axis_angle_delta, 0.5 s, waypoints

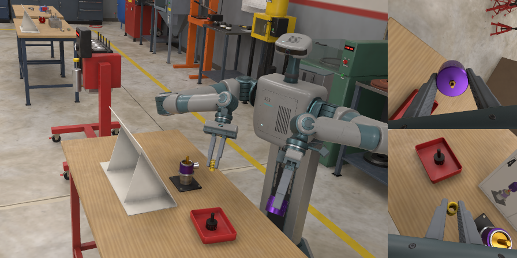R 592 40 143, 51 26 -82, 46 -89 0, 20. L 713 405 202, 53 13 -84, 73 43 53, 57. Base. Camera 1651 908 850, -68 -63 -38, -70 71 8

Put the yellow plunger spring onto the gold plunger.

right position: 1.0 -11.7 3.0; rotation: 0.01 0.00 -1.00 11.4; gripper: 0.0
left position: 0.0 0.0 0.0; gripper: 4.7
base: 0.0 0.0 0.0
